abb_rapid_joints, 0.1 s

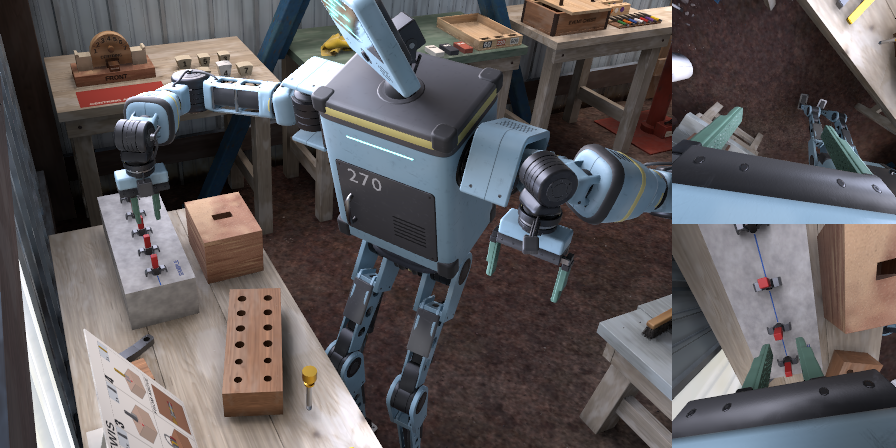R joints 94 78 -73 106 -91 94 -31, 420 -449 214, 0 1 -100, -86 50 0, 34. L joints 32 101 10 128 -65 103 -139, 290 405 361, 0 0 -100, 0 -100 0, 110. Torso joints 475. Base. Camera 1240 649 1095, -68 -47 -56, -58 81 3
T_ROB_R: MoveAbsJ [93.9,77.5,-73.5,106.5,-91.3,93.8,-31.3], vmax, fine, tool0;
T_ROB_R: g_MoveTo 33.6;
T_ROB_L: MoveAbsJ [32.3,101.0,10.2,128.3,-65.2,102.7,-139.4], vmax, fine, tool0;
T_ROB_L: g_MoveTo 110.0;
Set_torso [475.3];
Set_base [0.0,0.0,0.0];

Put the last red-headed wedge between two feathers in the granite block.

T_ROB_R: MoveAbsJ [96.2,80.0,-70.8,112.8,-88.0,98.2,-27.2], vmax, fine, tool0;
Set_base [0.0,0.1,0.0];
